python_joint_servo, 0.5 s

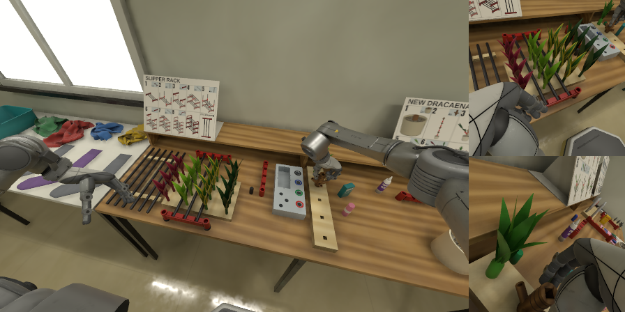R joints 73 35 -83 57 -125 87 -63, 730 -256 95, 0 0 -100, 26 -97 0, 38, tips 14 23 134, 26 78 135, 7 78 135, -11 43 72. L joints -20 60 34 131 102 -96 34, 319 428 254, -49 -50 -71, -87 19 46, 104, tips 9 10 133, 25 -112 135, 7 -113 135, -11 -113 131. Torso joints 751. Base. Camera 135 20 714, 71 16 -69, 22 -98 0
right.servo_j([1.271, 0.613, -1.447, 0.987, -2.182, 1.522, -1.097])
right.gripper.move(0.038)
right.move_thumb(0.014, 0.023, 0.134)
right.move_index(0.026, 0.078, 0.135)
right.move_middle(0.007, 0.078, 0.135)
right.move_ring(-0.011, 0.043, 0.072)
left.servo_j([-0.355, 1.051, 0.586, 2.289, 1.782, -1.680, 0.590])
left.gripper.move(0.104)
left.move_thumb(0.009, 0.010, 0.133)
left.move_index(0.025, -0.112, 0.135)
left.move_middle(0.007, -0.113, 0.135)
left.move_ring(-0.011, -0.113, 0.131)
torso.move(0.751)
base.move(0.000, 0.000, 0.000)

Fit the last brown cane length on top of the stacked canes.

right.gripper.move(0.023)
right.move_thumb(0.015, 0.030, 0.134)
right.move_index(0.026, 0.068, 0.135)
right.move_middle(0.007, 0.070, 0.135)
right.move_ring(-0.011, 0.043, 0.071)
